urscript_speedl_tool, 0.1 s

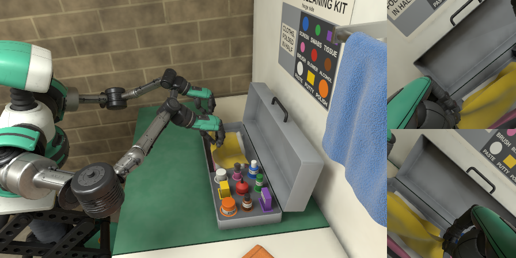R 26 563 774, 24 97 5, 95 -24 19, 0, tips 17 37 124, 22 51 126, 8 48 126, -13 47 121, -27 49 109. L 12 569 976, 25 97 0, -97 25 0, 0, tips 16 -36 123, 22 -48 125, 4 -44 124, -12 -47 122, -28 -49 110. Base. Camera 707, -5 55 84, 100 10 0

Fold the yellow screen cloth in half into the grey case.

speedl(in_tool([0.001, -0.007, 0.054, 0.00, 0.00, 0.00]), a=5) # right
rq_move(255) # right
set_thumb([0.000, 0.000, 0.000]) # right
set_index([0.000, 0.000, 0.000]) # right
set_middle([0.000, 0.000, 0.000]) # right
set_ring([0.000, 0.000, 0.000]) # right
set_little([0.000, 0.000, 0.000]) # right
speedl(in_tool([-0.009, -0.014, 0.055, 0.00, 0.00, 0.00]), a=5) # left
rq_move(255) # left
set_thumb([0.000, 0.000, 0.000]) # left
set_index([0.000, 0.000, 0.000]) # left
set_middle([0.000, 0.000, 0.000]) # left
set_ring([0.000, 0.000, 0.000]) # left
set_little([0.000, 0.000, 0.000]) # left
set_base([0.000, 0.000, 0.00])
